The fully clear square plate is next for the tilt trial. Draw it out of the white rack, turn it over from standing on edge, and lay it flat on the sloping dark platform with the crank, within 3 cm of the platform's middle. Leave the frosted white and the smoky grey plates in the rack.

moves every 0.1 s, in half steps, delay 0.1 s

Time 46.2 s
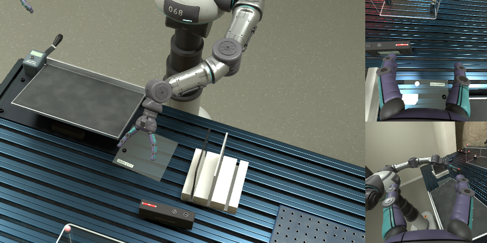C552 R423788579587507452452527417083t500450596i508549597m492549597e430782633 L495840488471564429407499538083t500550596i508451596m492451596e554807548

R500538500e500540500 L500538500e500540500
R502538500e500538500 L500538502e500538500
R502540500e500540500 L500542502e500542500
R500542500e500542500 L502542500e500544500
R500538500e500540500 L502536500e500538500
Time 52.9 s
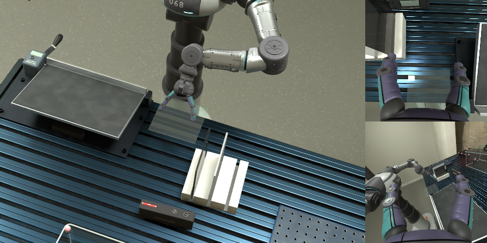C552 R423775579587507452452527417083t500450596i508549597m492549597e430772632 L522839523480577439407504536083t500550596i508451596m492451597e586800546

R500458502e500460500 L500458500e498458500
R500460500e500460500 L500460500e500460500
R502460500e500460500 L500460502e500460500
R502464500e500464500 L502464500e500464500
R500468500e500468500 L502468500e500468500
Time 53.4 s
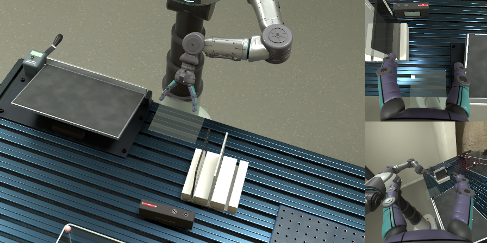C552 R423764579587507452452527417083t500450596i508549597m492549597e430761632 L522828523479577439407504536083t500550596i508451596m492451597e586789546

R500474500e498468502 L500474500e498470500
R500484500e498476502 L500484500e498480502
hold
hold
hold
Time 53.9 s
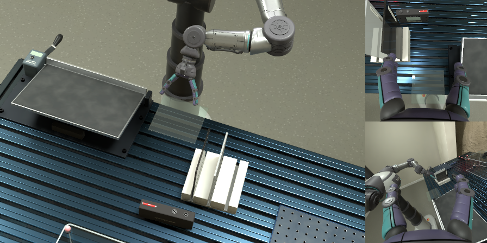C552 R423758579587507452452527417083t500450596i508549597m492549597e430754632 L522823523479577439407504536083t500550596i508451596m492451597e586782546

hold
L509506506495514495500t500499500i500502500m500501500
L519516514490530490500t500495500i500505500m500505500
L530524521484546487500t500492500i500508500m500508500
L536530524479556483500t500490500i500510500m500510499
